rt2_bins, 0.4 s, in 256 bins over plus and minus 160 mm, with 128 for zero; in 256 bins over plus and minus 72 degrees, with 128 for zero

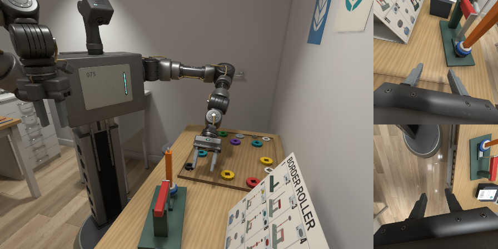R 360 -260 1153, 0 0 -100, 74 67 0, 45. L 547 158 903, 34 -65 -68, -88 -47 0, 61. Camera 992 -359 1377, -66 63 -40, 69 73 1

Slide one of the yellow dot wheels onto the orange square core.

0 128 128 128 128 128 128 151 154 188 115 128 128 127 107
